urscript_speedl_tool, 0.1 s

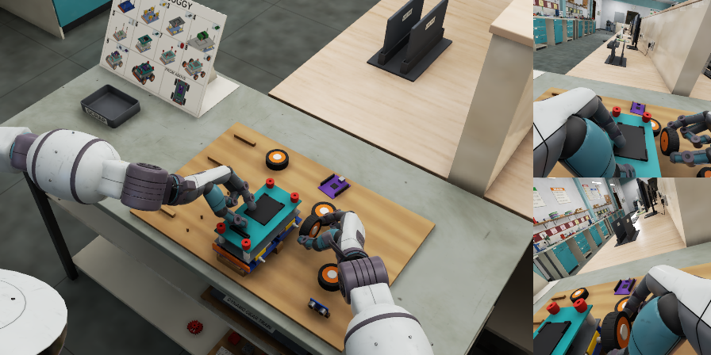R 105 1068 852, -62 59 51, 64 -1 77, 33, tips 22 21 153, 22 94 155, 9 56 78. L -52 1018 864, 63 75 -20, -32 3 -95, 15, tips 21 -33 153, 23 -83 155, 9 -54 93. Base. Camera 1905, 0 72 69, 100 0 0

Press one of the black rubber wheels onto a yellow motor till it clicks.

speedl(in_tool([-0.020, 0.000, 0.062, 0.00, 0.00, 0.00]), a=5) # right
rq_move(216) # right
set_thumb([0.000, 0.000, 0.000]) # right
set_index([0.000, 0.000, 0.000]) # right
set_middle([0.000, 0.000, 0.000]) # right
speedl(in_tool([0.000, 0.000, 0.000, 0.00, 0.00, 0.00]), a=5) # left
rq_move(210) # left
set_thumb([0.000, 0.000, 0.000]) # left
set_index([0.000, 0.000, 0.000]) # left
set_middle([0.000, 0.000, 0.000]) # left
set_base([0.000, 0.000, 0.00])
